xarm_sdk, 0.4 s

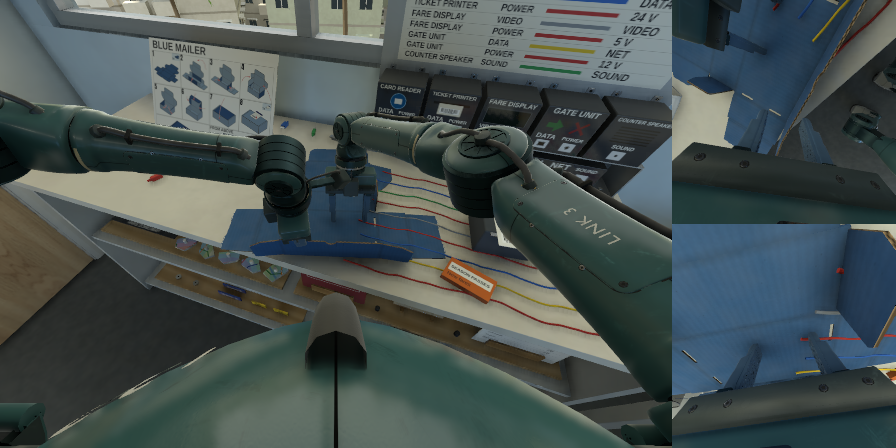R 542 -32 769, -28 0 -96, 0 -100 0, 65. L 439 73 847, 29 2 -96, -94 -16 -29, 45. Base. Head 0 50. Camera 107 0 1257, 64 0 -77, 0 -100 0
right.set_servo_cartesian([541.7, -32.0, 768.6, -179.9, 16.5, 0.0])
right.set_gripper_position(506)
left.set_servo_cartesian([438.7, 72.9, 846.8, -163.3, -1.8, -81.1])
left.set_gripper_position(348)
base.move(0.0, 0.0, 0.0)
head.move(0.0, 49.9)

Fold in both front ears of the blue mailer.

right.set_servo_cartesian([542.7, -71.3, 829.9, -178.3, 11.1, -8.2])
right.set_gripper_position(339)
left.set_servo_cartesian([431.8, 115.7, 867.8, -171.6, -5.6, -42.9])
base.move(0.0, 0.1, 0.0)
